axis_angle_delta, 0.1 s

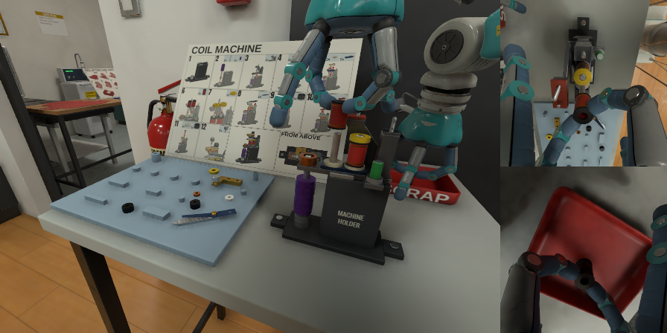R 628 -100 28, 13 4 -99, -32 -94 -8, 15, tips 0 -15 111, 87 0 115, 0 14 111, -90 0 114. L 431 39 170, -1 -1 -100, -70 -72 1, 14, tips 0 14 110, 80 0 120, 0 -13 111, -76 0 122. Base. Head 22 24. Camera 162 35 216, 85 34 -41, 37 -93 0

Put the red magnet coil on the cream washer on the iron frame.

right position: 0.0 0.0 -0.4; gripper: 0.0; thumb: 0.0 0.2 -0.1; index: 0.0 0.0 0.0; middle: 0.0 -0.3 -0.1; ring: -0.1 0.0 -0.1
left position: 0.0 0.0 0.0; gripper: 0.0; thumb: 0.0 -0.3 -0.2; index: 0.4 0.0 -0.3; middle: 0.0 0.6 -0.4; ring: 0.0 0.0 0.0
base: 0.0 0.0 0.0
